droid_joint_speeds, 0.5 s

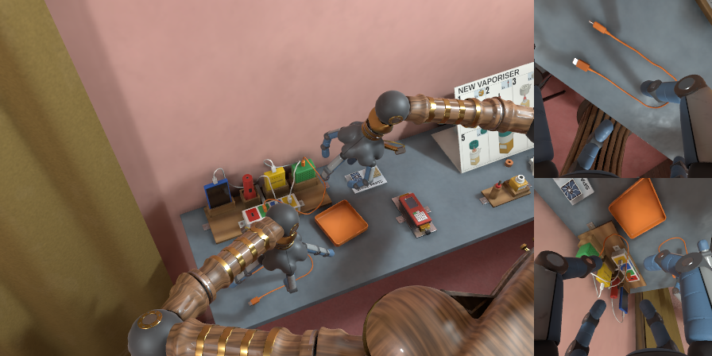R joints 46 65 -84 117 62 -83 -34, 670 -68 259, 27 29 -92, -22 95 24, 90, tips 0 -55 179, 54 0 179, 0 54 179, -55 0 179. L joints 52 77 -113 119 64 -76 -120, 556 198 96, 5 1 -100, 98 -22 4, 65, tips 0 49 179, 146 0 158, 0 -36 167, -144 0 159. Torso joints 508. Base. Camera -44 514 1425, 54 -27 -80, -51 -86 -6

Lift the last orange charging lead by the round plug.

[-0.11, -0.09, -0.01, -0.17, 0.05, 0.18, -0.28, 0.54, 0.000, 0.000, 0.000, 0.000, 0.000, 0.000, 0.000, 0.000, 0.000, 0.000, 0.000, 0.000, -0.03, -0.09, -0.06, -0.12, -0.01, 0.03, -0.01, 0.85, 0.000, -0.033, -0.029, 0.000, 0.000, 0.000, 0.000, 0.023, 0.000, 0.000, 0.000, 0.000, 0.000, 0.000, 0.000, 0.000]
